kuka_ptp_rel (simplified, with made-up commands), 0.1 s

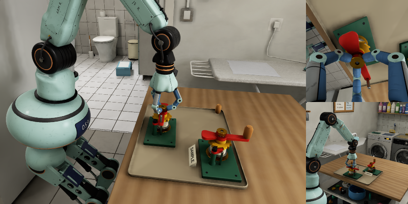R joints 12 13 115 4 43 36, 394 -86 93, -1 2 -100, 63 -78 -2, 23, tips 0 -19 132, 18 10 132, -16 9 131. Torso joints 221. Base. Camera 437 -735 479, -10 87 -48, 99 13 2

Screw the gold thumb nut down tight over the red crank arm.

PTP_REL {A1 0.15, A2 0.00, A3 -0.02, A4 0.40, A5 0.13, A6 11.33}
GRIP(8.1)
SET_thumb({thumb_x 0.0, thumb_y 0.0, thumb_z -1.0})
SET_index({index_x -0.9, index_y -0.2, index_z -1.0})
SET_middle({middle_x 1.2, middle_y -0.1, middle_z -1.1})
